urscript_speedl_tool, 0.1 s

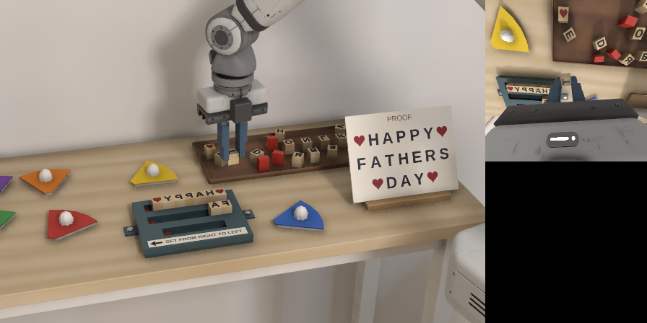R -10 666 1193, 0 100 1, 91 0 42, 19. Base. Camera 743, 1 50 87, 100 -1 0

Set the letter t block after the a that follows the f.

speedl(in_tool([-0.104, -0.074, -0.004, 0.02, 0.12, 1.87]), a=5)
rq_move(255)
set_base([0.000, 0.000, 0.00])
